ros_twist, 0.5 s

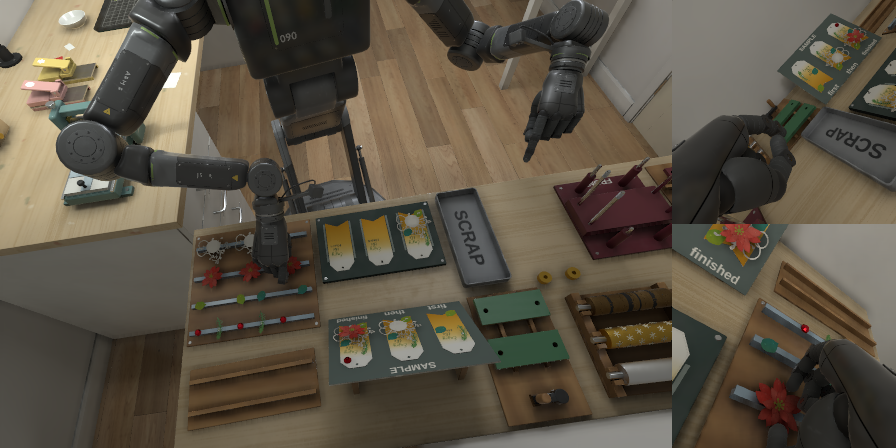R 424 -187 8, 4 -1 -100, 95 -31 4, 21, tips 17 22 107, 17 71 108, 6 44 74, -10 40 66, -22 39 60. L 391 384 162, 23 -16 -96, -80 54 -28, 0, tips 33 -78 94, 29 -110 122, 6 -40 64, -10 -38 59, -22 -38 55. Base. Camera 786 -104 747, -50 6 -86, 28 96 -9

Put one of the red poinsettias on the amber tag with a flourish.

right_twist: {linear: {x: 0.000, y: 0.000, z: 0.000}, angular: {x: 0.00, y: 0.00, z: 0.00}}
right_gripper: {position: 0.012}
right_thumb: {thumb_x: 0.000, thumb_y: 0.008, thumb_z: 0.000}
right_index: {index_x: 0.003, index_y: -0.014, index_z: 0.000}
right_middle: {middle_x: 0.000, middle_y: 0.000, middle_z: 0.000}
right_ring: {ring_x: 0.000, ring_y: 0.000, ring_z: 0.000}
right_little: {little_x: 0.000, little_y: 0.000, little_z: 0.000}
left_twist: {linear: {x: 0.000, y: -0.001, z: 0.000}, angular: {x: 0.00, y: 0.00, z: 0.00}}
left_gripper: {position: 0.000}
left_thumb: {thumb_x: 0.000, thumb_y: 0.000, thumb_z: 0.000}
left_index: {index_x: 0.000, index_y: 0.000, index_z: 0.000}
left_middle: {middle_x: 0.000, middle_y: 0.000, middle_z: 0.000}
left_ring: {ring_x: 0.000, ring_y: 0.000, ring_z: 0.000}
left_little: {little_x: 0.000, little_y: 0.000, little_z: 0.000}
cmd_vel: {linear: {x: 0.000, y: 0.000}, angular: {z: 0.000}}
